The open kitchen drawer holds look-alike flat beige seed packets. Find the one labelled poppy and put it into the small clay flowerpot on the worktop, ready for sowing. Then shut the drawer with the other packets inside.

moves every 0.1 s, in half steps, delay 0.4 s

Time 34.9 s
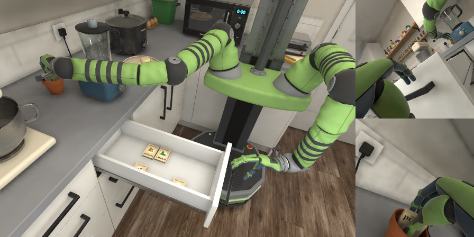C541 R370620446463583541443444560022t514525647i523561644m506562644e503589418 L578672367424564489563577509118t515528641i523389644m506390644e626565367

R510450493
R511436489 L499498501
R516426487 L486498509
R517420489 L466498517
R523420489 L439498527
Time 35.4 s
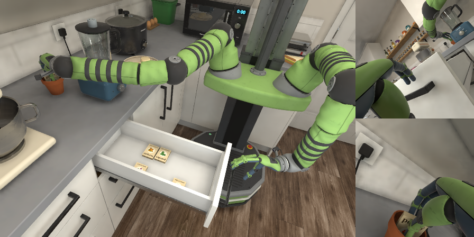C541 R371618445462583541443444560025t515521647i523561643m506561643e503588418 L578672367424564489563577509118t515528641i523389644m506390644e626565367

R527420487t500495499i500504500m500504500 L417498535
R533422487t500490499i500510500m500510500e525466483 L394498544e445498533
R537426486t500485499i500515500m500515500 L383498550e435496540
R544430484t500482498i500517500m500517500 L380498553i501498500
R548436483t500486498i500513500m500513500 L378498554i501497500
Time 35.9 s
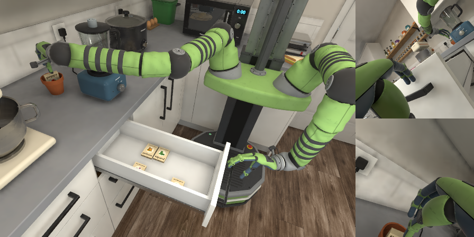C541 R374604442462583541443444560027t515520647i523562643m506562644e506578415 L572672370423563489563577510118t515528641i522391644m506390644e624564369

R548444483m500507500 L378498554
R545452486 L377496553
R538462487 L378496554i501497500e444500545
R528470491 L378496554e442502550
R520480494 L380496553i501496499e442506550
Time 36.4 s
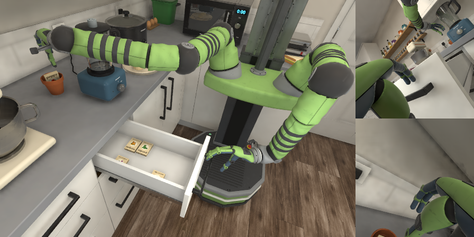C541 R381592440462583541443444560067t515501645i523582643m506582644e512573412 L552672378424563489563577510118t515528641i522391644m506390644e614564374

L380496553e445510550
L380496553i502496499
L380498553
L380496553i502496499
L380496553
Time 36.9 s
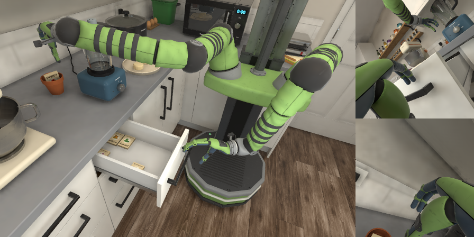C541 R386586437462583541443444560069t515500645i523583643m506583644e518570410 L529672387424564489563577510118t515528641i522391644m506390644e604565382

L380494553i502496498
L380496553
L381496551
L381496551e455528562
L383494553
